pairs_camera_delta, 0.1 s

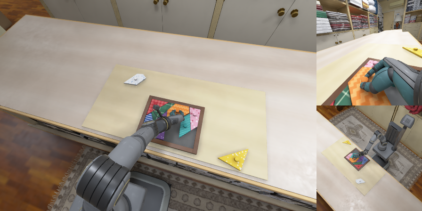R 102 31 769, 16 -37 92, 99 11 -12, 7, tips 13 23 105, 14 48 106, 6 37 54. Base. Camera 1642, -7 -47 -88

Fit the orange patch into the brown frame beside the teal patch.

position x=+0 y=+1 z=+5 rotation rx=+0.0 ry=+0.0 rz=-0.1 grip=-7 thumb thumb_x=+1 thumb_y=+12 thumb_z=-3 index index_x=+2 index_y=-13 index_z=-5 middle middle_x=+0 middle_y=+0 middle_z=+0
